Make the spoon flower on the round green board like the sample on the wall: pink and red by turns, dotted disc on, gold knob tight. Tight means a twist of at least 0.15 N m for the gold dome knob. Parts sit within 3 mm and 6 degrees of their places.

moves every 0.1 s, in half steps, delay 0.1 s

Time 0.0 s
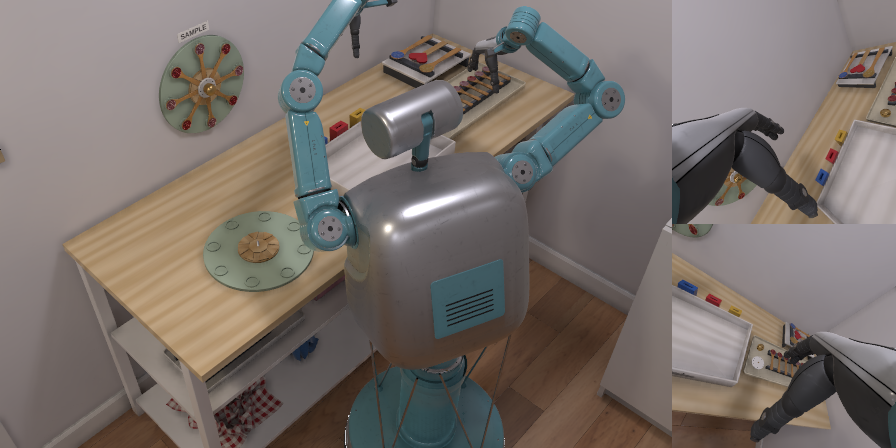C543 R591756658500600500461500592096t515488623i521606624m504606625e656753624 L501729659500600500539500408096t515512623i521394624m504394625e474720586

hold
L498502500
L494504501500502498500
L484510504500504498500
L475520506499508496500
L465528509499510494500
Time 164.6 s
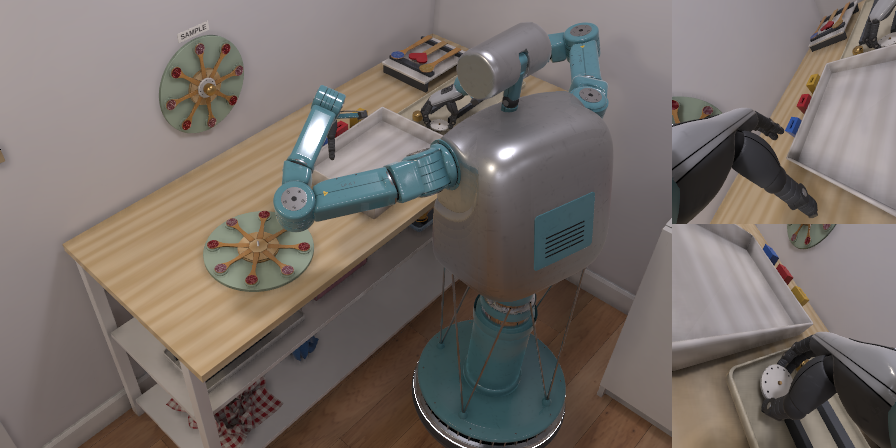C543 R572824703500600500404500527051t515513624i524579625m506580625e665755698 L487789634500600500525500403096t515512623i521394624m504394625e471767546

R512442507500476500500
R524412515500456500500
R539418523500450500500
R548448527500456500500
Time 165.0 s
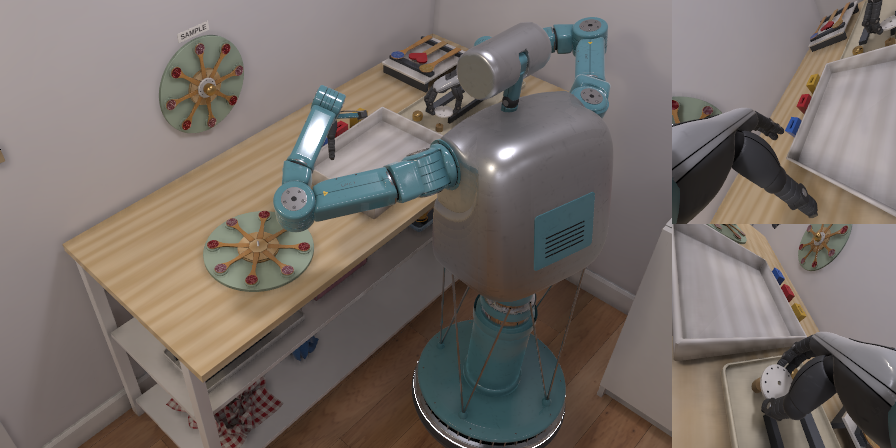C543 R575810705500600500400500507051t515513624i524579625m506580625e669750696 L487789634500600500525500403096t515512623i521394624m504394625e471767546

R533476518500474500500
R514492507500490500500
hold
hold
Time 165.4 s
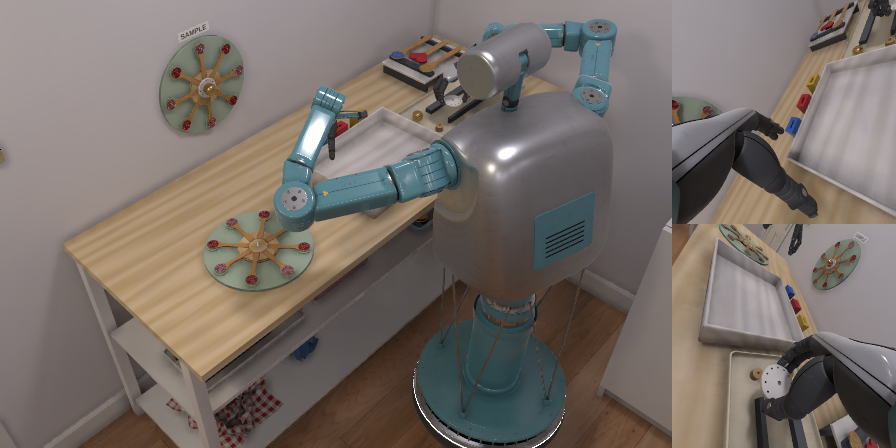C543 R581806708500600500400500490051t515513624i524579625m506580625e674751695 L487789634500600500525500403096t515512623i521394624m504394625e471767546

B500501501
B499505505
B498514514
B497524525
B496533535
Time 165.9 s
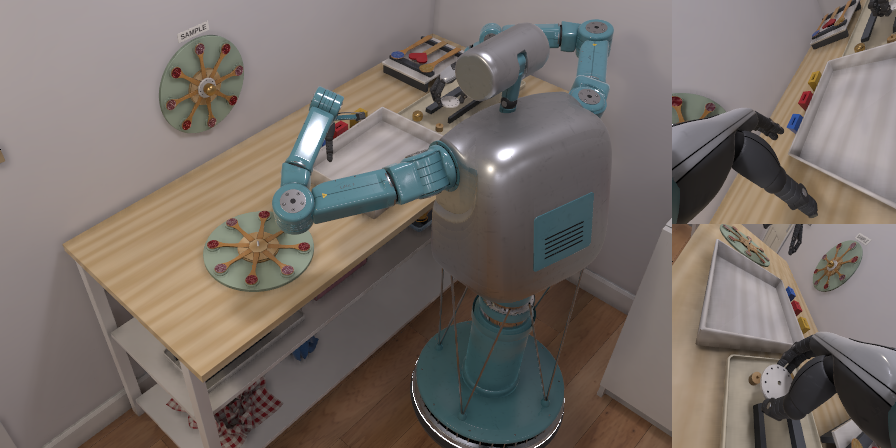C543 R574806705500600500401500488051t515513624i524579625m506580625e664751694 L482788628500600500528500404096t515512623i521394624m504394625e467767537

B495541543
B494548550
B492554557
B491559563
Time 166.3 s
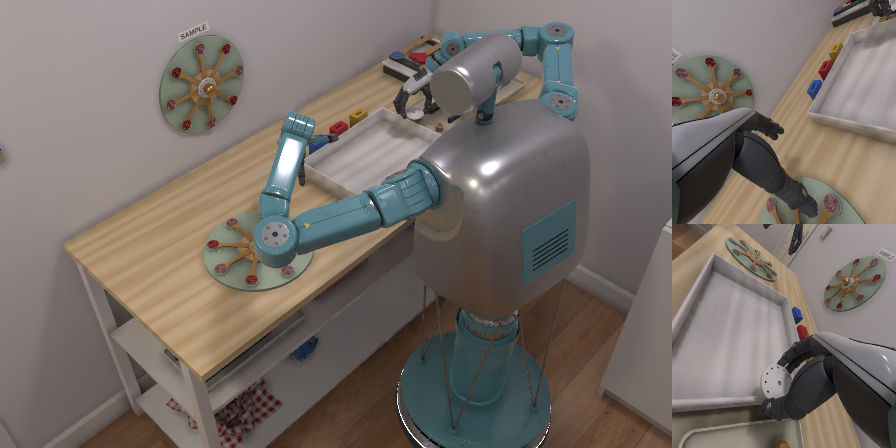C543 R540806687500600500403500474051t515513624i524579625m506580625e628751688 L460789598500600500541500409096t515512623i521394624m504394625e458767503

B490563567
B490565569
B490566570
B490566569
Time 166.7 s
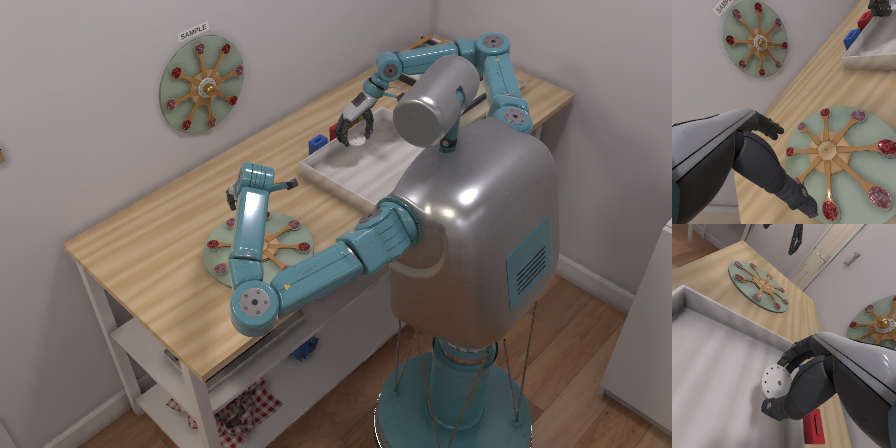C543 R496806652500600500411500454051t515513624i524579625m506580625e581751670 L436789548500600500559500419096t515512623i521394624m504394625e453767454

B490564567
B490560564
B491555559
B493550553
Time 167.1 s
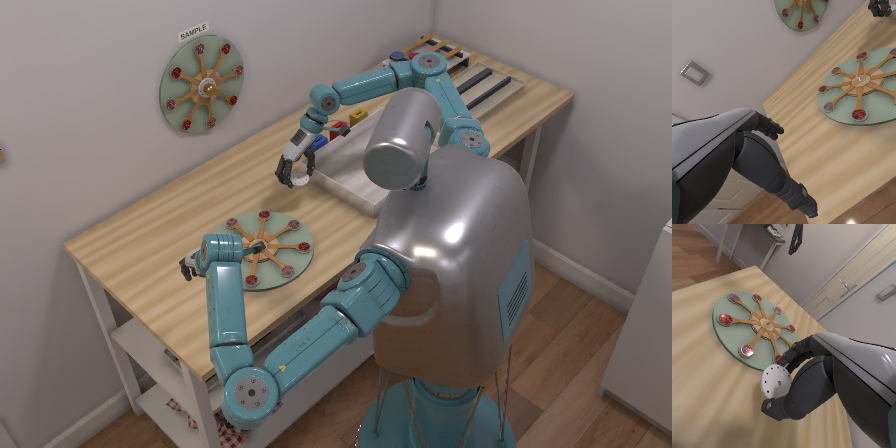C543 R460806609500600500422500437051t515513624i524579625m506580625e541751645 L423789494500600500574500433096t515512623i521394624m504394625e459767408

B494543546
B495535537
B497526528
B498517518
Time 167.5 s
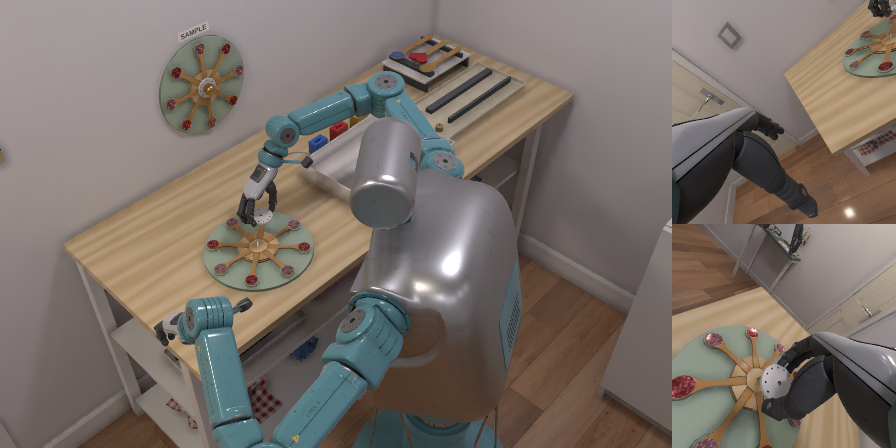C543 R444806580500600501430500428051t515513624i524579625m506580625e523751630 L420789462500600500582500442096t515512623i521394624m504394625e465767385

R499502502498500500500 B499507508
hold
hold
hold
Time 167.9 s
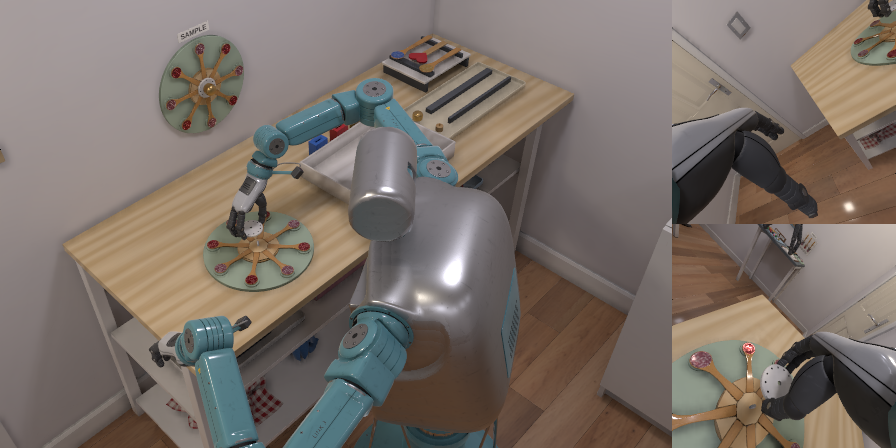C543 R440806572500600500433500426051t515513624i524579625m506580625e518751624 L421789454500600500584500445096t515512623i521394624m504394625e468767378

hold
hold
hold
R505530511500478500500
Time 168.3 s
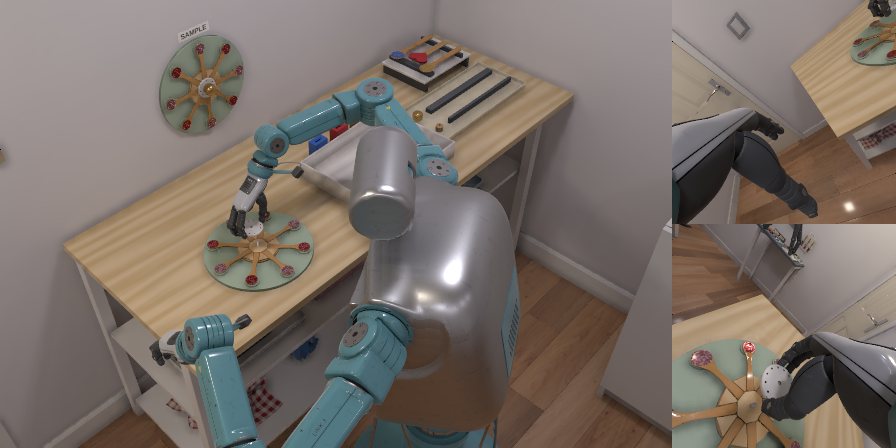C543 R440806572500600500433500426051t515513624i524579625m506580625e518751624 L421789454500600500584500445096t515512623i521394624m504394625e468767378

R511560520500456500500
R509568520500452500500
R505554513500460500500
R503530505502476500500
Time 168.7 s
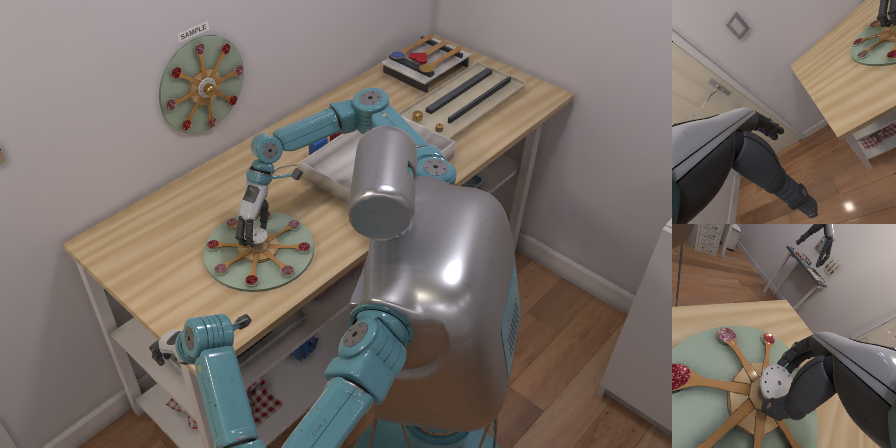C543 R442818576500600500459499409051t515513624i524579625m506580625e515760624 L421789454500600500584500445096t515512623i521394624m504394625e468767378

R502512501
hold
hold
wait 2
R500498502t502511499
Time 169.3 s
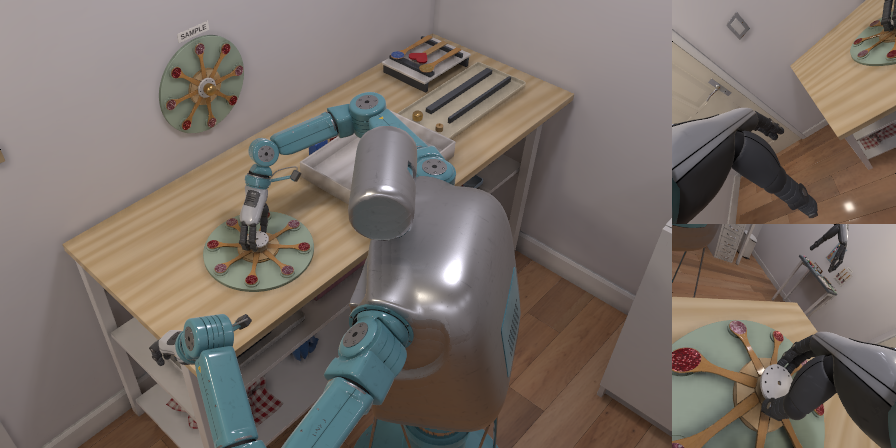C543 R442820576500600500462500407051t515513624i524579625m506580625e514760623 L421789453500600500584500445096t515512623i521394624m504394625e468767378

hold
hold
hold
R500502502
R500506502
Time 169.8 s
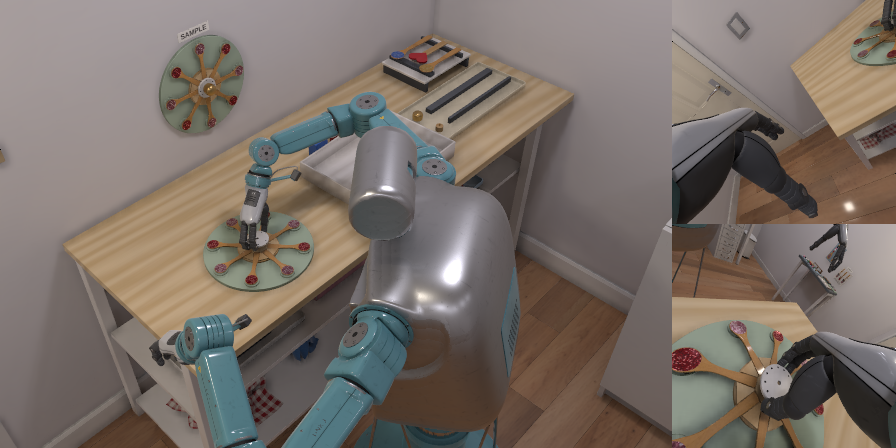C543 R442819576500600500462500407051t516513624i524579625m506579625e514760623 L421789453500600500584500445096t515512623i521394624m504394625e468767378

R500510502
R500512500
hold
hold
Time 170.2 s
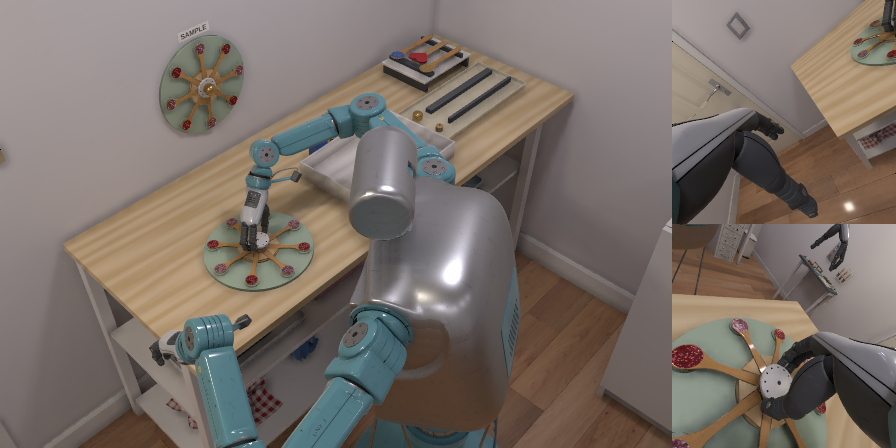C543 R442821576500600500462500408051t516513624i524579625m506579625e514761623 L421789453500600500584500445096t515512623i521394624m504394625e468767378

hold
hold
R500504500
R500508500
Rt500512499
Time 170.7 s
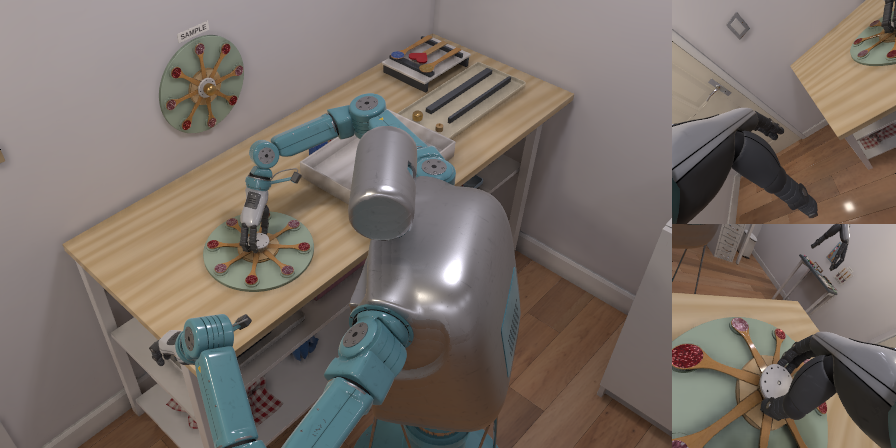C543 R442822576500600500462500408051t516513624i524579625m506579625e514762623 L421789453500600500584500445096t515512623i521394624m504394625e468767378

R500502502
hold
hold
R500502500t500508499i500496500m500496499
Rt500503500i500498500m500499500
